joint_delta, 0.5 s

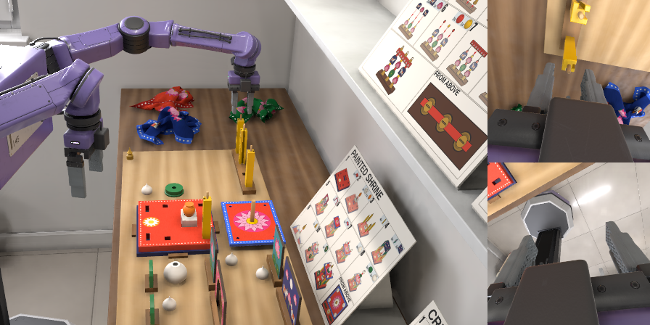R joints 151 67 56 119 -17 -124 91, 390 -277 341, 0 0 -100, 0 -100 0, 94. L joints 106 43 60 44 -36 -103 -45, 627 469 188, 0 0 -100, -96 -27 0, 38. Torso joints 769. Base. Camera 798 -1315 1012, -7 87 -50, 99 12 6

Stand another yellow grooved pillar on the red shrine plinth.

R500501500500500500500500 L459501489504479568461501
